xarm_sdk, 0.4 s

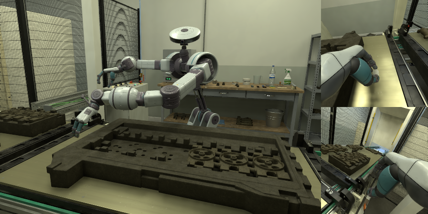R 697 -258 1172, 42 0 -91, 78 -50 37, 65, tips 22 15 153, 29 101 154, 5 101 155. L 977 222 949, 36 -21 -91, -49 -87 1, 20, tips 22 -38 153, 29 -78 154, 6 -78 154. Camera 1097 1595 1411, -43 -87 -23, -90 44 0
right.set_servo_cartesian([697.3, -258.1, 1171.5, 157.8, -12.1, 62.5])
right.set_gripper_position(465)
right.move_thumb(21.6, 15.2, 153.1)
right.move_index(29.5, 100.8, 154.5)
right.move_middle(5.5, 100.7, 154.6)
left.set_servo_cartesian([977.2, 222.1, 948.8, 179.4, -24.4, -28.9])
left.set_gripper_position(142)
left.move_thumb(21.5, -37.7, 153.1)
left.move_index(29.3, -78.0, 154.4)
left.move_middle(5.8, -78.1, 153.5)

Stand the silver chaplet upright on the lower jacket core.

right.set_servo_cartesian([697.2, -258.3, 1171.2, 157.8, -12.1, 62.5])
right.move_thumb(22.5, 15.9, 153.0)
right.move_index(29.5, 101.2, 154.5)
right.move_middle(5.5, 101.0, 154.6)
left.set_servo_cartesian([961.8, 243.8, 1034.9, 179.5, -24.6, -27.2])
left.set_gripper_position(34)
left.move_thumb(22.4, -40.6, 152.6)
left.move_index(29.3, -75.8, 154.0)
left.move_middle(5.7, -78.0, 153.6)
